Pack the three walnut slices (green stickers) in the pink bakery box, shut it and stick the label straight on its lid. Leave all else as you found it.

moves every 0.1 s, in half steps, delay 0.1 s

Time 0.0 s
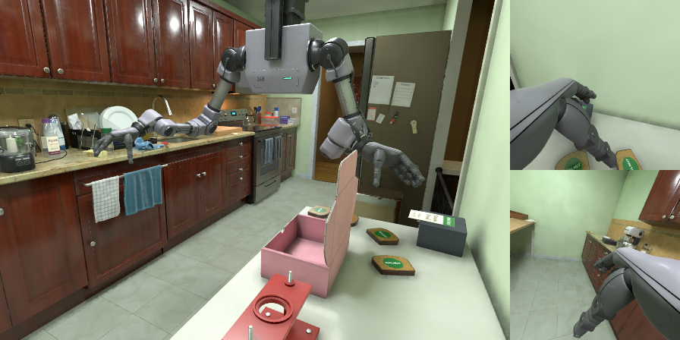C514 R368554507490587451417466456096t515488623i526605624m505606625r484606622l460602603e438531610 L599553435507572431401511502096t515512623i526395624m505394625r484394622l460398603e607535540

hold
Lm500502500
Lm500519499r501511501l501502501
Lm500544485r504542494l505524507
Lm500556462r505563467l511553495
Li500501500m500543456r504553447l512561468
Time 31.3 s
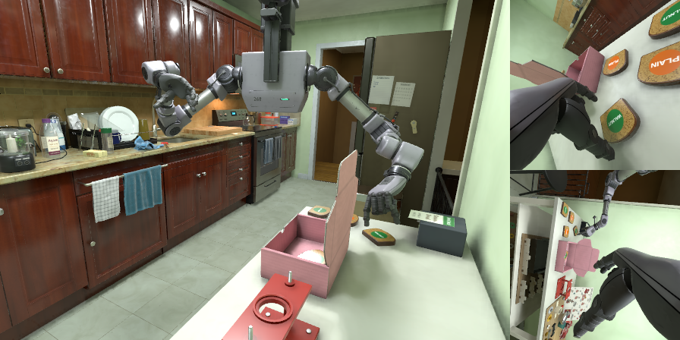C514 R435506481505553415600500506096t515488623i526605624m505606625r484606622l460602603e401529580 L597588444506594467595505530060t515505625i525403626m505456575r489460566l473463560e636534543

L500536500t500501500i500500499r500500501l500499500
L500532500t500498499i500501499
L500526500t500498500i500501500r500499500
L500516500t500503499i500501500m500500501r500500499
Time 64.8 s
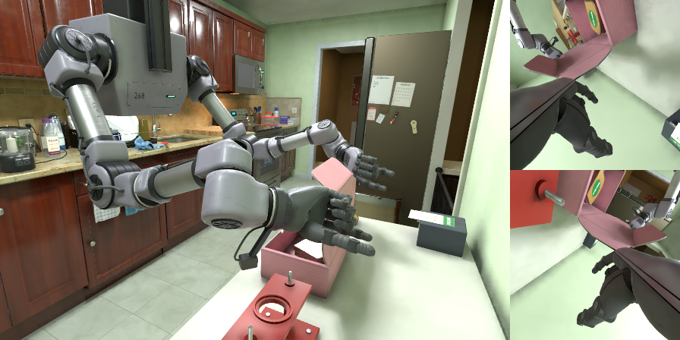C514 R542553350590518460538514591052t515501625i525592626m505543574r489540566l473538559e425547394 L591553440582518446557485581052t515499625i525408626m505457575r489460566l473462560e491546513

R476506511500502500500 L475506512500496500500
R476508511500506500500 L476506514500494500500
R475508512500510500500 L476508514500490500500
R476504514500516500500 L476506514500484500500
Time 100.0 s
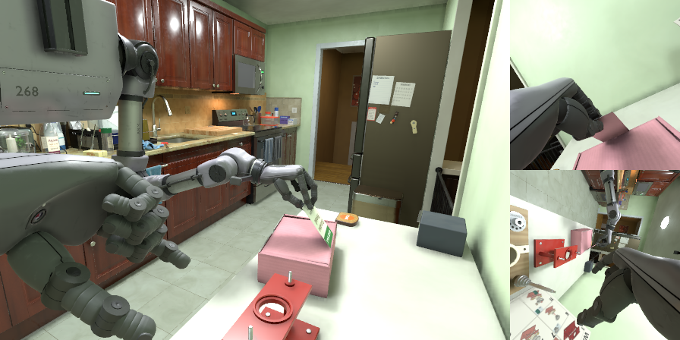C514 R481536299585553495506500600052t515501625i525591626m505543574r489540566l473538559e369542289 L533561409559577474425564518000t514464624i520453624m505450623r488458557l472461552e411562442

L489488506498500496500
L485492510497500494500
L483500512496500493500
L485500513494500492500
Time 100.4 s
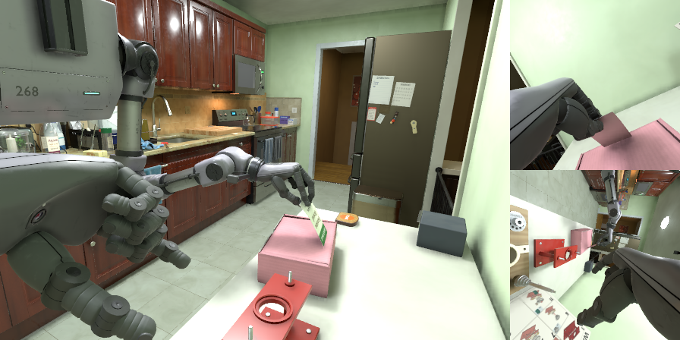C514 R481536299585553495506500600052t515501625i525591626m505543574r489540566l473538559e369542289 L531560410561574473427566517000t514464624i520453624m505450623r488458557l472461552e407562444

L486500512496500493500
L492500506498500496500
L499500501500500497500
hold
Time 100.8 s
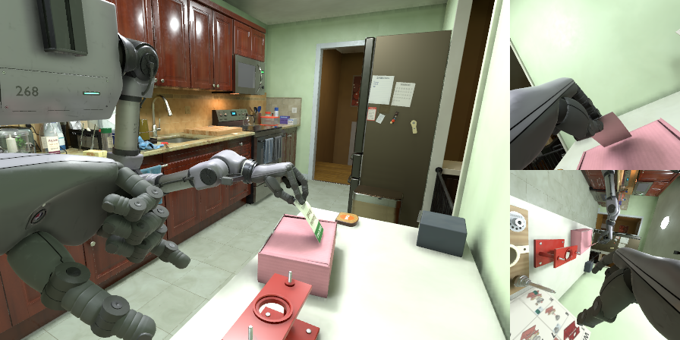C514 R481536299585553495506500600052t515501625i525591626m505543574r489540566l473538559e369542289 L528560412564571471430570515000t514464624i520453624m505450623r488458557l472461552e404562447

hold
L497514500499498501500
L496528502
L490534502497498500500
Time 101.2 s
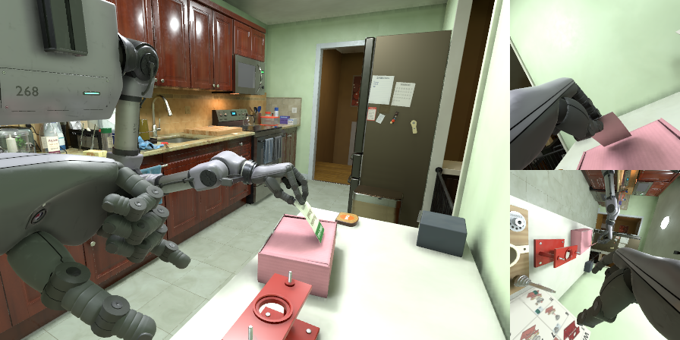C514 R481536299585553495506500600052t515501625i525591626m505543574r489540566l473538559e369542289 L528562412565571471430570514000t514464624i520453624m505451623r488458557l472461552e403561447

L486532506
L483532506t503492498i500501500m500503499
L485532505
L487530505502500504500
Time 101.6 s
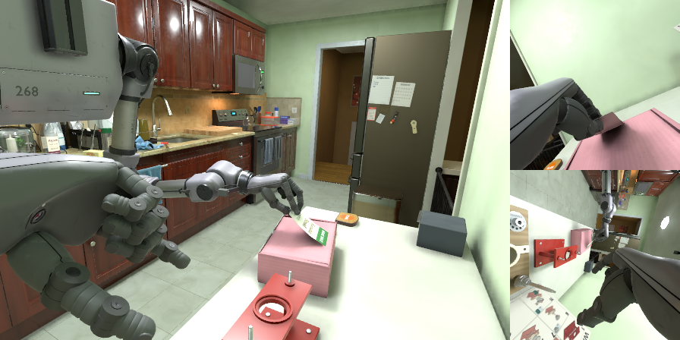C514 R481536299585553495506500600052t515501625i525591626m505543574r489540566l473538559e369542289 L525569413565570471430570513000t515463624i520452625m505451623r488458557l472461552e399560449

L492524503502500507500
L496522502505500510500
L497520500505500513500
L500510500
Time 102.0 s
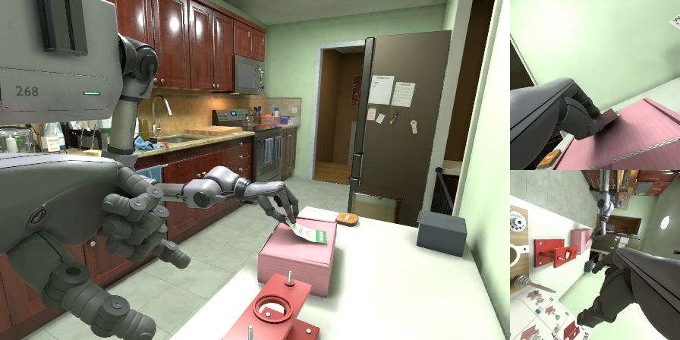C514 R481536299585553495506500600052t515501625i525591626m505543574r489540566l473538559e369542289 L523574414561575473426565514000t516463624i521451625m505451624r488458557l472461552e398560449

hold
L500500500
Lt501493498i500504499
L500500500500502500500
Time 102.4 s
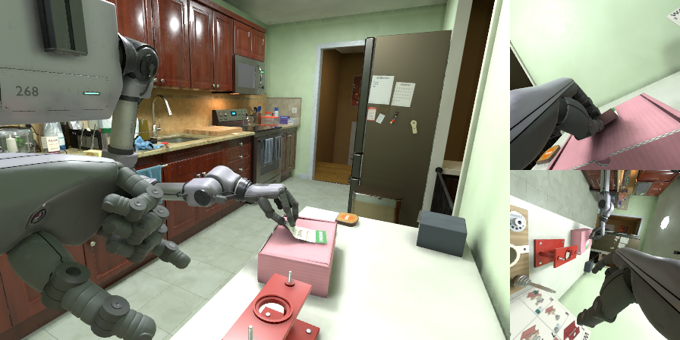C514 R481536299585553495506500600052t515501625i525591626m505543574r489540566l473538559e369542289 L523575414559576473424564515000t516463624i521451625m505451624r488458557l472461552e399560449

L501500501501506501500
L501500501501510501500
L501500501500512500500
L499500501500512500500
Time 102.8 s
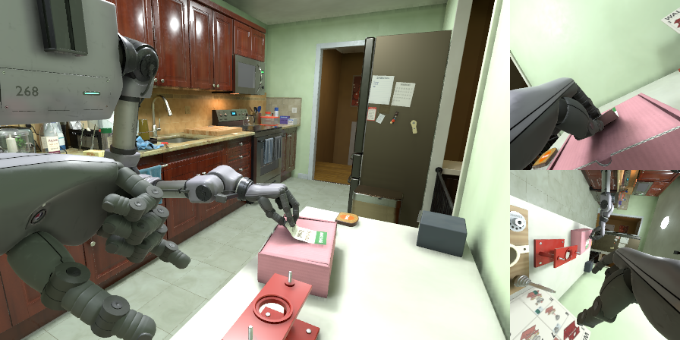C514 R481536299585553495506500600052t515501625i525591626m505543574r489540566l473538559e369542289 L523575414557577470425563520000t515463624i521451625m505451624r488458557l472461552e400561453

L499500501500512500500
L500500500500510500500
L500500500500506500500
hold
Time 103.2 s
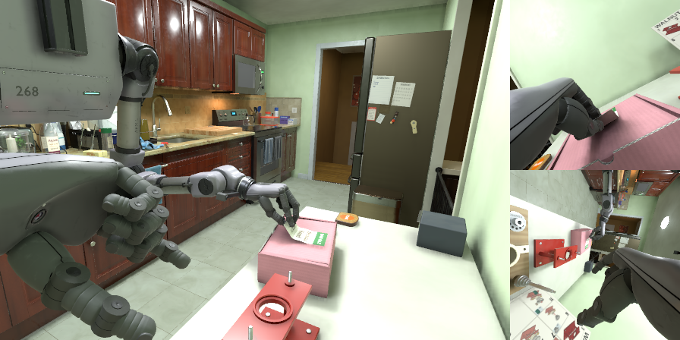C514 R481536299585553495506500600052t515501625i525591626m505543574r489540566l473538559e369542289 L523575414554577466427563525000t515463624i521451625m505451624r488458557l472461552e402560458

L500500500
hold
hold
L501500499504498498500
L500500497507498498500
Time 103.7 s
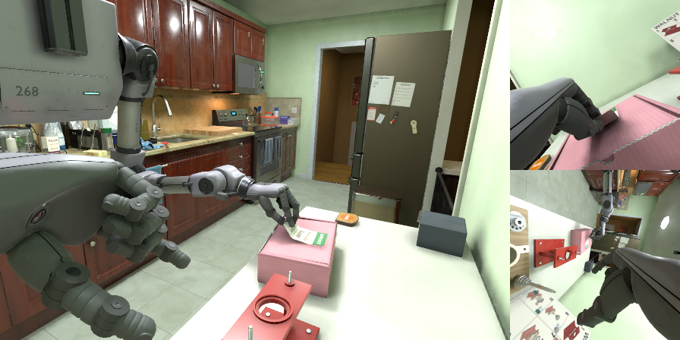C514 R481536299585553495506500600052t515501625i525591626m505543574r489540566l473538559e369542289 L523575414555577466427563525000t515463624i521451625m505451624r488458557l472461552e402560458

L500500497508498497500t500492497
L499500499507498496500
L499502499504498498500
hold
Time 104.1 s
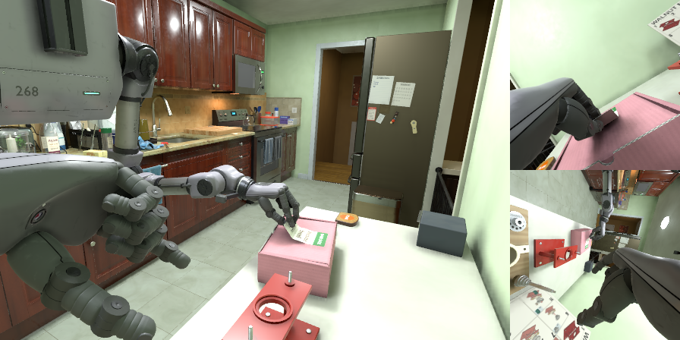C514 R481536299585553495506500600052t515501625i525591626m505543574r489540566l473538559e369542289 L523576414557577471428563528000t515463624i521452625m505451624r488458557l472461552e401561455

hold
hold
L503500500505500510500t500496499i500501499m500501499
L506500500509498522500t500500501i500499500m500501500
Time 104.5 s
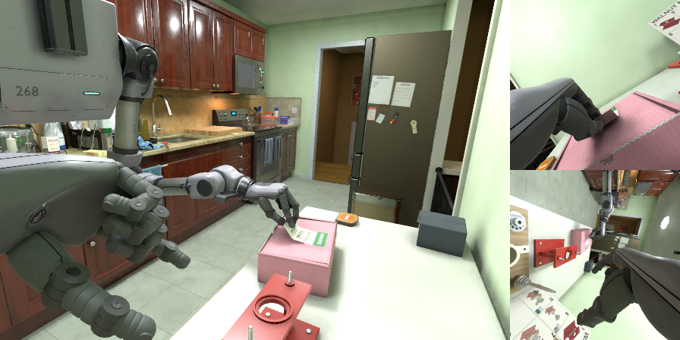C514 R481536299585553495506500600052t515501625i525591626m505543574r489540566l473538559e369542289 L523576414554579473426561528000t515463624i521452625m505451624r488458557l472461552e402561454

L510498498514498532500t500501500m500499500
L511498497515498536500i500498501
L514498497517498540500t500500499i500497501m500498500
L514500497520498543500t500501499i500496501m500498500
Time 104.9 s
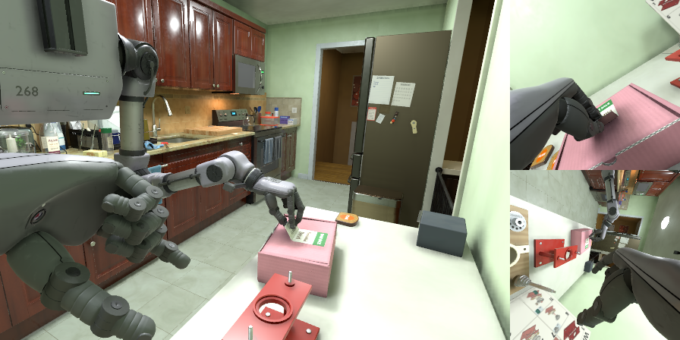C514 R481536299585553495506500600052t515501625i525591626m505543574r489540566l473538559e369542289 L525576413532593483412536532000t515465624i521452625m505450624r488458557l472461552e413563449

L514502497521498545500t500505499i501491501m500494500
L513506495520498543500t500510500i501485500m500489501r500501504l500501503
L511508497520498540500t500514500i502480500m500486502r500501505l500501505
L511508497518500539500t500517500i502483499m500486502r500501506l500502505
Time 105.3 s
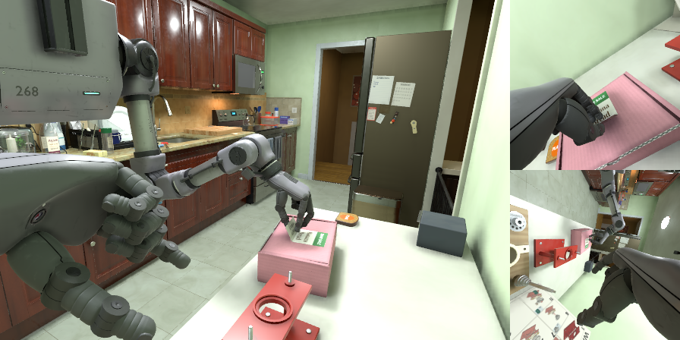C514 R481536299585553495506500600052t515501625i525591626m505543574r489540566l473538559e369542289 L526578413500600498406501534018t515473624i522440626m505440624r488459560l473462555e432561440

L510508498515500533500t500519499i501486499m500487501r500501505l500501504
L507508498512500528500t500519499i501489500m500488500
L503510500508500518500t500518498i501489500m500488500l500500502
L496514502505500513500t499521498i502483501m500482501r500500501
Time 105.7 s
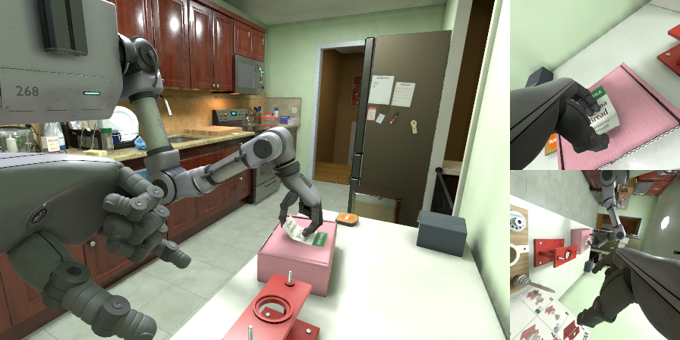C514 R482536299585553495506500600052t515501625i525591626m505543574r489540566l473538559e369542289 L528579413481598507408479533048t516491623i523429624m505428624r489460565l473463559e443558435

L489514503t499517498i502478500m500479500
L489512503501500501500t500503501i502476500m500479500
L489514503500500497500t500494502i502475499m500480500
L490514502t500491503i502476499m500483501
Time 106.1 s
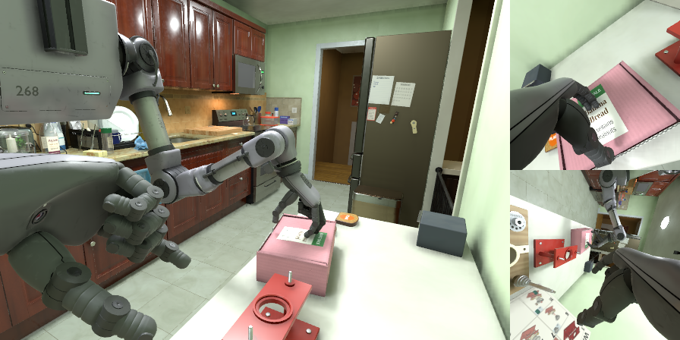C514 R481536299585553495506500600052t515501625i525591626m505543574r489540566l473538559e369542289 L526578414480598507408479532075t515504623i524417625m505411624r489460566l473463559e442558435

L490516502500500500500i502478498
L490516502500500500500t500495500i502480497
L490516502500500500500t500497500i502482497m500493501
L490516502500500500500m500495501
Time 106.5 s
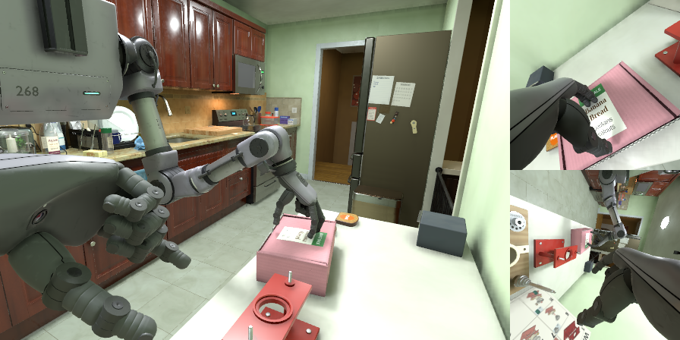C514 R481536299585553495506500600052t515501625i525591626m505543574r489540566l473538559e369542289 L525578414484598506407483533079t515496624i525400624m505405624r489460566l473463559e440559436

L489516500i500495499m500497501
L487514502500500503500i499510502m500498502
L486514503499500501500i499515503m500500503
L486514503499500501500i499514502m500502502
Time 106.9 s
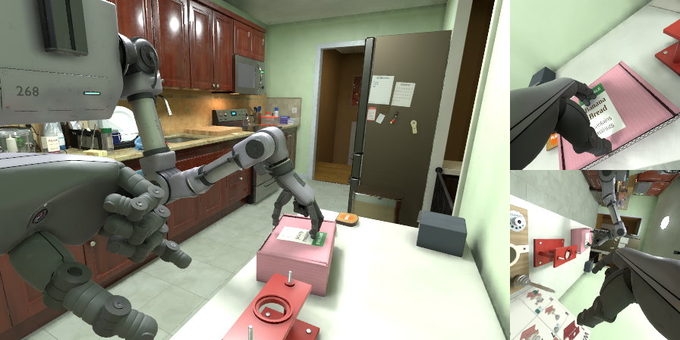C514 R482536299585553495506500600052t515501625i525591626m505543574r489540566l473538559e369542289 L524578414486599505407485533080t515496624i525400624m505403624r489460566l473463559e438560437

Lm500505502
Lm500508502
Lm500510502
Lm500511502
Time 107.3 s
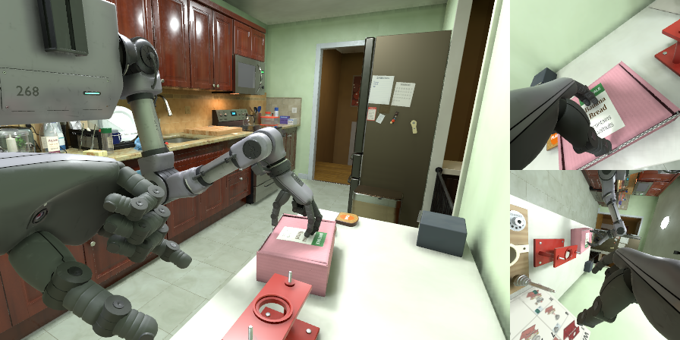C514 R482536299585553495506500600052t515501625i525591626m505543574r489540566l473538559e369542289 L524578414488599505406487533074t515496624i524410625m505403625r489460566l473463559e436560437

Lm500512501
L490514502t500499500i500503500m500503500
L492502500502500504500t500496500i500505500m500500499
L499490499499500501500t500495500m500499500l500500499
L514490494496500493500t500492500i500504500m500503500r500500497l500500497
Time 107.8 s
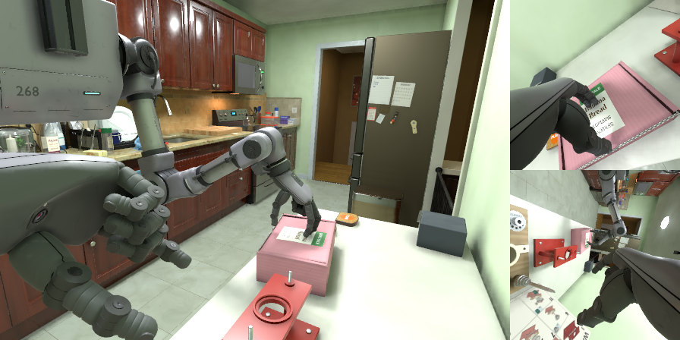C514 R482536299585553495506500600052t515501625i525591626m505543574r489540566l473538559e369542289 L523578415487599505407486533071t515495624i524413625m505406625r489460566l473463559e436560437

L529496492495502487500t500493500i500504500m500505500
L531504490495502485500t500501500i500500501m500501500r500500501l500500501
L531506490494500483500i500499500m500502500
L529506492494500483500t500504500i500498500m500505500
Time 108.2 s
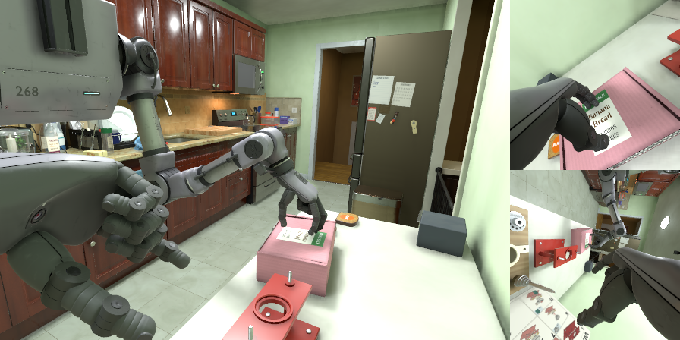C514 R481536299585553495506500600052t515501625i525591626m505543574r489540566l473538559e369542289 L530577413496600501406496534062t515489625i524416626m505408625r489460565l473463558e437560438

L524504492495500485500m500505500
L514502497m500505500
L504502498
hold
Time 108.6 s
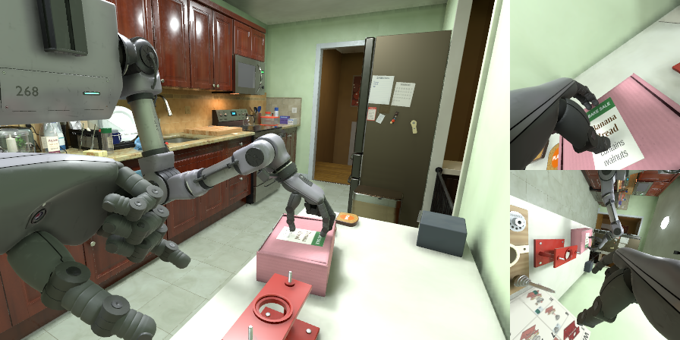C514 R481536299585553495506500600052t515501625i525591626m505543574r489540566l473538559e369542289 L534578411505600499406505534062t515491625i524415625m505414625r489460566l473462559e437560438

hold
L494508497499500499500
L490514499498500496500
L493516499
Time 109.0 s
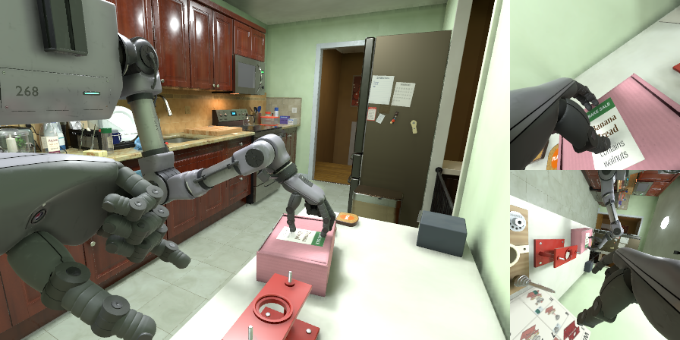C514 R481536299585553495506500600052t515501625i525591626m505543574r489540566l473538559e369542289 L534579411506600498406506534061t515491625i524415625m505415625r489460566l473462559e434561438

L497514500
L497516500
hold
L496506499
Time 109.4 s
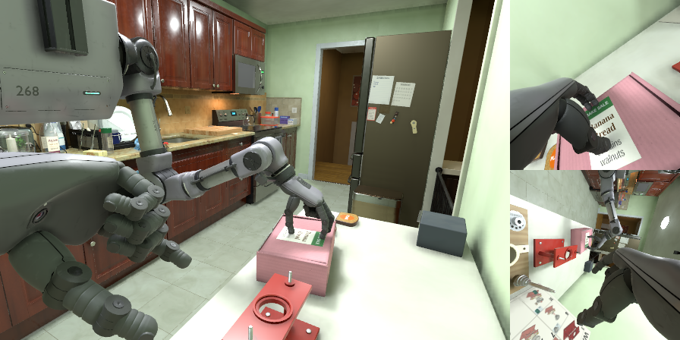C514 R482536299585553495506500600052t515501625i525591626m505543574r489540566l473538559e369542289 L533580411506600498406506534062t515492624i524415625m505415625r489460566l473462559e434561438

L493500502
L480498506
L468500511
L476508508
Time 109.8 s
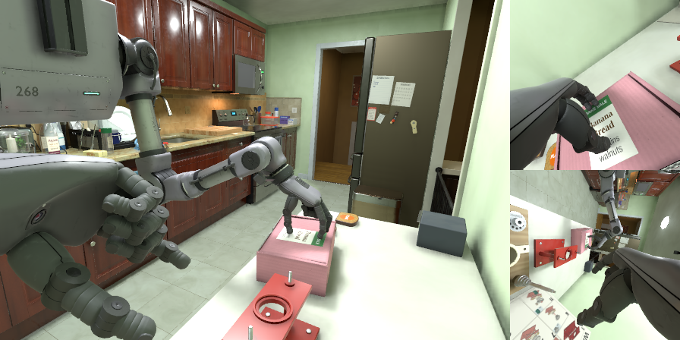C514 R481536299585553495506500600052t515501625i525591626m505543574r489540566l473538559e369542289 L531579412506600498406507534062t515492624i524415625m505415625r489460566l473462559e431561439

L492516503
hold
hold
L497508500
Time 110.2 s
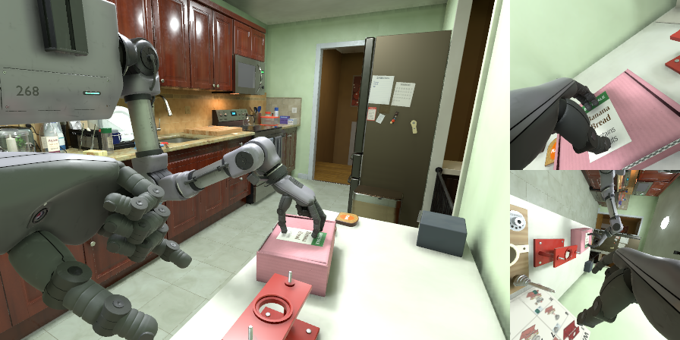C514 R482536299585553495506500600052t515501625i525591626m505543574r489540566l473538559e369542289 L529580412506600498406507534062t515492624i524415625m505415625r489460566l473462559e430562440

L492500503500500500500
L465496511503500508500
L443494520506500517500
L459502514505500513500
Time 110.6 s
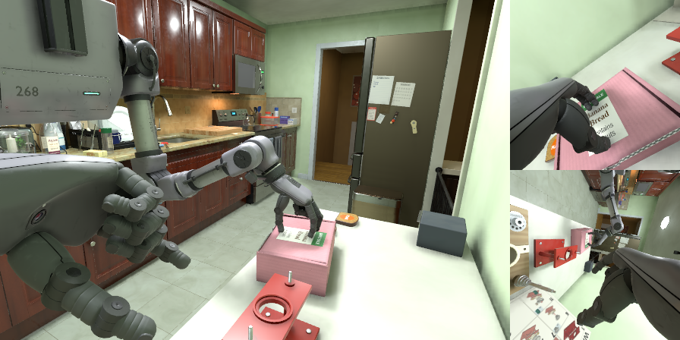C514 R481536299585553495506500600052t515501625i525591626m505543574r489540566l473538559e369542289 L523579414501600500406501534062t515492624i524415625m505415625r489460566l473462559e427562440

L486512506502500507500
L499510501
hold
hold
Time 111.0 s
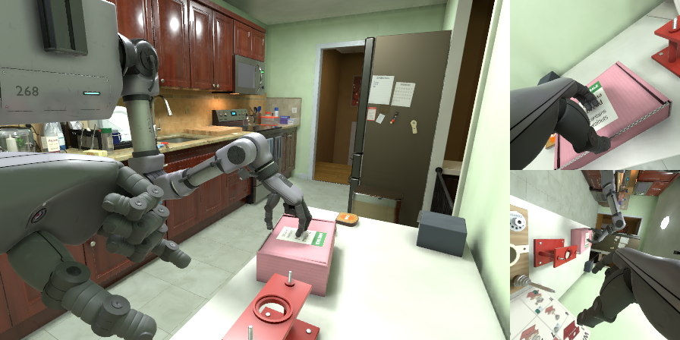C514 R482536299585553495506500600052t515501625i525591626m505543574r489540566l473538559e369542289 L520580415497600501406497534061t515492624i524416625m505415625r489460566l473462559e426562441

Rt500496500i501505500 L499486501t500503500i500495500m500495501
Rt500492499i501508500 L499462501500500500500t500507500i501491500m500491501
Rt500490499i501510500 L497432506497500489500t500510500i501489500m500489500
Rt500491498i501509499 L489418515492500479500t500511500i501490500m500490500
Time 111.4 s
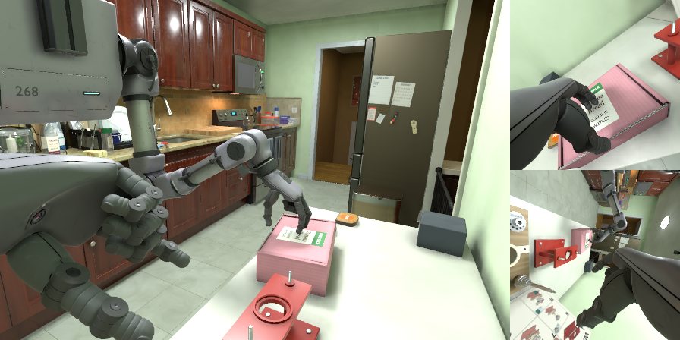C514 R481536299585553495506500600058t515497625i525596626m505543574r489540566l473538559e369542289 L519576416497600501406497534068t515494625i524411625m505411626r489460566l473462559e428562440

L481428526487500466500t500511499i501492500m500490499
L477438533484500455500t500511499i501491500m500490500
L476444535481500450500i501493499
L476446535481500447500
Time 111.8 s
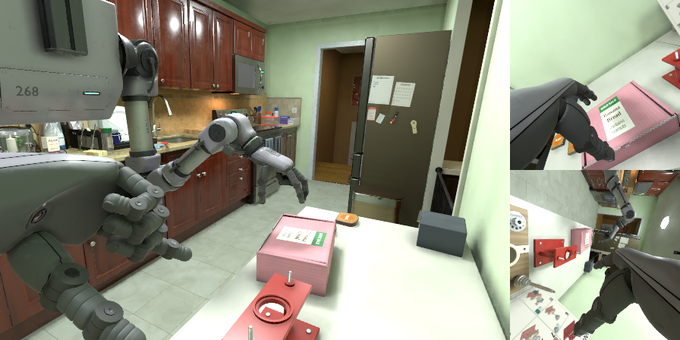C514 R481536299585553495506500600071t515488623i526605625m505543574r489540566l473538559e369542289 L516558421526596491410528532096t515510624i526397625m505396625r489460566l473462559e414562453

L474446536481500447500
L477450533483500451500
L482462525484500461500
L488474516489500471500
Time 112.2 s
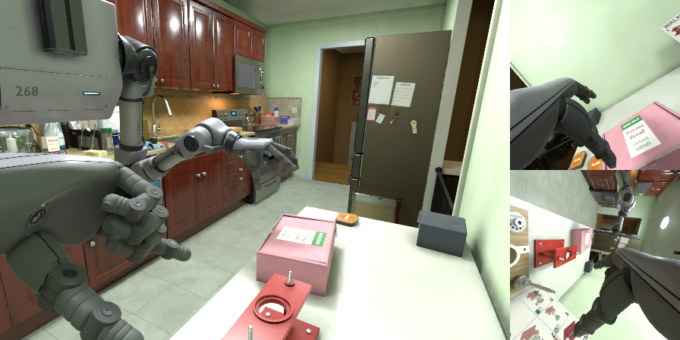C514 R481536299585553495506500600071t515488623i526605625m505543574r489540566l473538559e369542289 L513547428556580480425560527096t515512623i526394624m505394626r489460566l473462559e399557471

L495488506495500485500
hold
L501500499
hold
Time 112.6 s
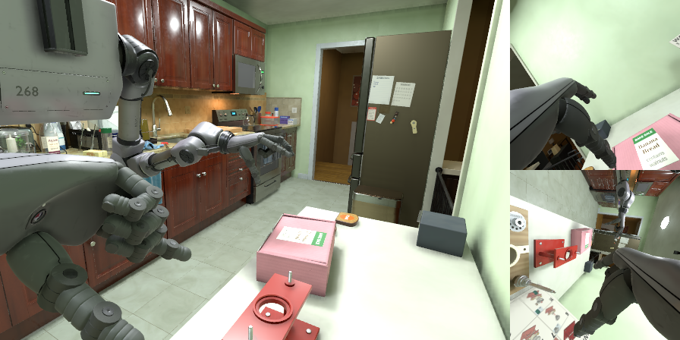C514 R481536299585553495506500600071t515488623i526605625m505543574r489540566l473538559e369542289 L512543429566571477433570524096t515512623i526394624m505394626r489460566l473462559e394553478

hold
hold
hold
hold
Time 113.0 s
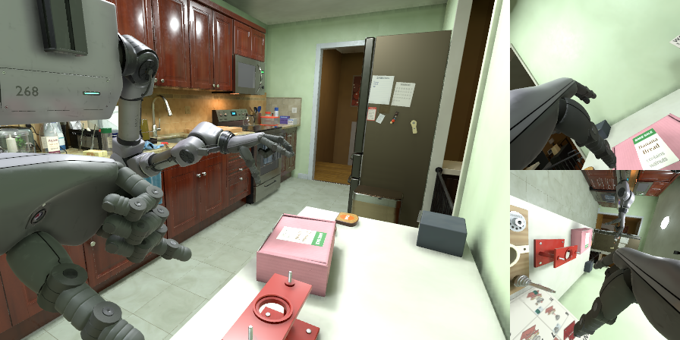C514 R481536299585553495506500600071t515488623i526605625m505543574r489540566l473538559e369542289 L512543429566571477433570524096t515512623i526394624m505394626r489460566l473462559e394553478

hold
hold
hold
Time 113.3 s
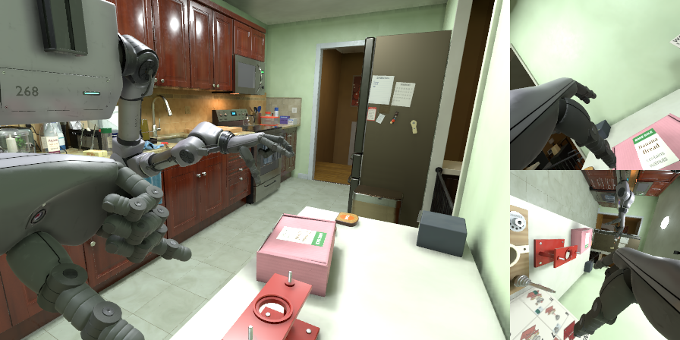C514 R481536299585553495506500600071t515488623i526605625m505543574r489540566l473538559e369542289 L512543429566571477433570524096t515512623i526394624m505394626r489460566l473462559e394553478

hold
hold
hold
hold
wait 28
done
